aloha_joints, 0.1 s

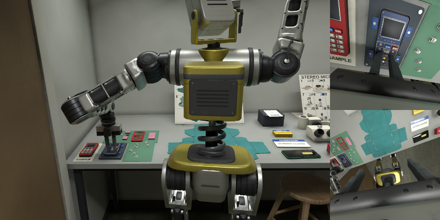R joints 152 16 -111 83 -32 100 -119, 338 -47 554, 0 0 -100, 0 -100 0, 110. L joints -46 53 27 111 60 -80 9, 210 468 32, -4 -3 -100, 13 -99 3, 20. Torso joints 472. Base. Camera -869 4 589, 94 17 -31, 17 -98 -3
[-0.808, 0.927, 0.479, 1.934, 1.039, -1.392, 0.152, 0.18, 2.659, 0.284, -1.930, 1.455, -0.557, 1.737, -2.081, 1.00, 0.472, 0.000, 0.000, 0.000]

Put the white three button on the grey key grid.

[-0.826, 0.930, 0.520, 1.963, 1.055, -1.422, 0.160, 0.18, 2.659, 0.284, -1.930, 1.454, -0.557, 1.737, -2.081, 1.00, 0.472, 0.000, 0.000, 0.000]
